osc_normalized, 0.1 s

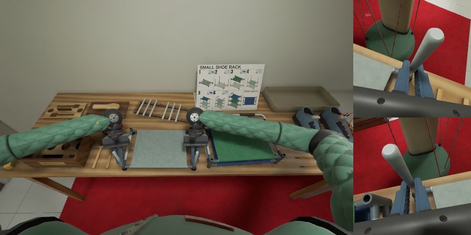R 434 -89 873, -71 0 -70, -1 100 0, 10. L 431 272 870, -70 -12 -70, -17 98 0, 10. Base. Head 0 50. Camera 133 1 1560, 63 0 -77, 0 -100 0

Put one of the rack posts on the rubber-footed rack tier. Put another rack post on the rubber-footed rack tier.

[0.007, 0.000, 0.006, 0.000, 0.000, 0.000, 0.59, 0.007, 0.001, 0.008, 0.000, 0.000, 0.000, 0.61, 0.000, 0.000, 0.000, 0.000, 0.000]
